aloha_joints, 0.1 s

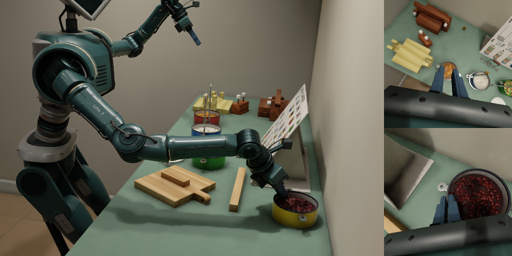R joints 54 39 -29 51 -112 64 -36, 674 -399 53, 56 28 -78, 45 -90 0, 4. L joints 76 66 -31 108 -105 105 30, 475 380 358, 59 0 -80, 0 -100 0, 17. Torso joints 392. Base. Camera 348 -1437 590, 6 94 -32, 100 -5 4
[1.324, 1.157, -0.549, 1.886, -1.827, 1.835, 0.523, 0.15, 0.935, 0.674, -0.507, 0.893, -1.956, 1.119, -0.624, 0.04, 0.392, 0.000, 0.000, 0.000]

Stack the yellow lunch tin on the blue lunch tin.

[1.324, 1.157, -0.549, 1.885, -1.827, 1.835, 0.523, 0.15, 0.936, 0.674, -0.508, 0.893, -1.956, 1.119, -0.624, 0.00, 0.392, 0.000, 0.000, 0.000]
